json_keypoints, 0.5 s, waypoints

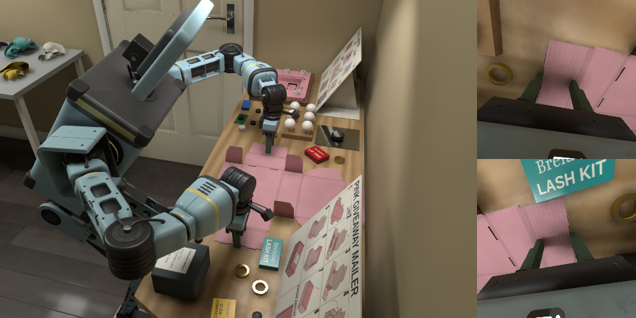R 491 -220 15, 1 9 -100, -7 -99 -9, 52. L 519 242 15, -1 -9 -100, -5 -99 9, 53. Base. Camera 627 -961 844, -15 79 -59, 98 19 0
{"right": {"points": [489.1, -230.0, 134.8, 493.0, -183.7, 18.4, 488.1, -255.6, 12.1]}, "left": {"points": [520.1, 252.4, 134.8, 517.1, 205.9, 18.4, 521.1, 278.0, 12.1]}, "base": [0.0, 0.0, 0.000]}

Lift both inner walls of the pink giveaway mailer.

{"right": {"points": [489.2, -215.6, 172.4, 493.5, -166.4, 57.5, 488.7, -236.1, 49.0]}, "left": {"points": [520.0, 239.0, 170.2, 516.3, 188.8, 55.7, 520.8, 258.3, 46.7]}, "base": [0.5, 0.2, -0.001]}
